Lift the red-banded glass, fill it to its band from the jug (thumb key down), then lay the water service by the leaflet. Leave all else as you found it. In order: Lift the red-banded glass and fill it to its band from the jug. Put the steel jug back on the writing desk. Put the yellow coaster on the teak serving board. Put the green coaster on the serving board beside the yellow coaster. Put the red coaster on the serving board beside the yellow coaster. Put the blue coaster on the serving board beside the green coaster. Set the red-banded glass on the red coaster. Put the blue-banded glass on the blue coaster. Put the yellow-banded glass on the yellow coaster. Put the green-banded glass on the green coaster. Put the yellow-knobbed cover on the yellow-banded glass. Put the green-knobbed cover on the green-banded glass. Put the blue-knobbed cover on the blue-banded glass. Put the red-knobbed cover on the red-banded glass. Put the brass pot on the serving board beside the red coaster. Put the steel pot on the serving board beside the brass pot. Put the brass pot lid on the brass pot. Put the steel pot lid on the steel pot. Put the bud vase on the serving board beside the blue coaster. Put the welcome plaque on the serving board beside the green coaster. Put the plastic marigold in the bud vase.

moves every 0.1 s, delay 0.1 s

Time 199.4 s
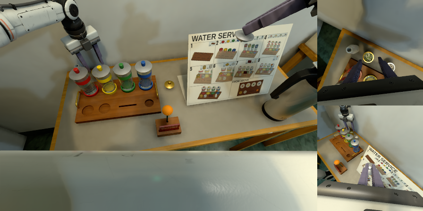C559 R560554345453579540565500576012e634524260 L418623376493599509574500568063e408538298 E500560

L498502500500501501503
hold
L501500500500500500500
L500500500
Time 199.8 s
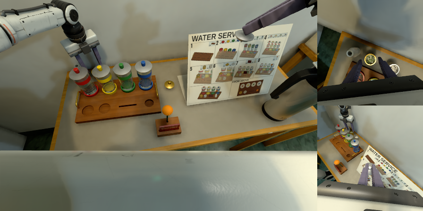C559 R560554345453579540565500576012e634524260 L417624376492599509575500567066e408539298 E500560

hold
hold
L499510502
L498521503
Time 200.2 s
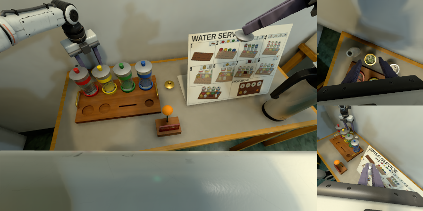C559 R560554345453579540565500576012e634524260 L417625376492599509575500567066e409540299 E500560

L499525502
L499521502501500500500
L499512501
hold
